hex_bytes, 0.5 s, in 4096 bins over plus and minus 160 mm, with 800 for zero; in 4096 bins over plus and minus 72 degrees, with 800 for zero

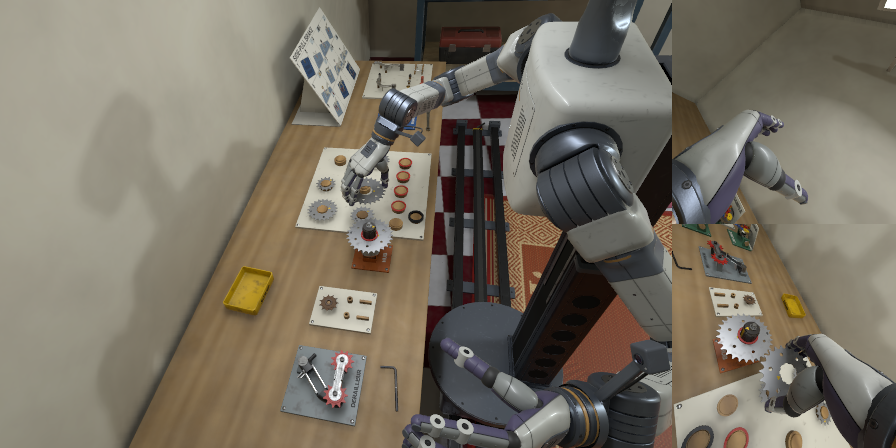R 23 751 791, 5 100 -3, -86 3 -51, 91, tips 15 5 125, 22 111 122, 4 111 122, -13 110 120, -28 104 102. L 66 442 166, -86 -14 49, 42 34 84, 96, tips 15 12 123, 21 -106 124, 4 -106 125, -13 -107 122, -28 -104 102. Base. Camera 890, -7 74 67, 100 9 0

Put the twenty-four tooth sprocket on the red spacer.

8F389080A8008008003558008008008078127F3800800800800800800800800800800800800800800800000800800800800800800800800800800800800800800800800800800
